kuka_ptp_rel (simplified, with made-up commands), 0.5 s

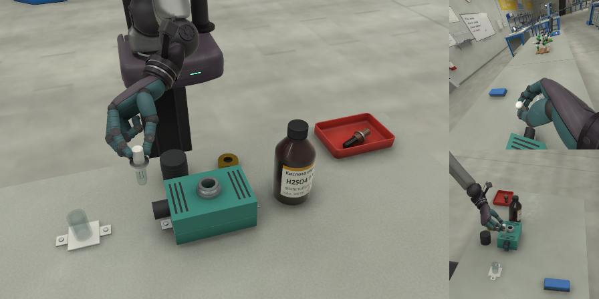R joints -3 19 1 124 74 -43 24, 560 -90 189, 80 0 -60, 0 -100 0, 12, tips 14 35 124, 24 62 126, 6 61 124, -10 43 56, -22 42 51. Torso joints 633. Camera 1085 -68 587, -76 19 -63, 26 96 -3

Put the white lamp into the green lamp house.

PTP_REL {A1 -5.23, A2 1.64, A3 4.21, A4 -0.59, A5 -0.29, A6 -1.37, A7 -0.38}
GRIP(0.1)
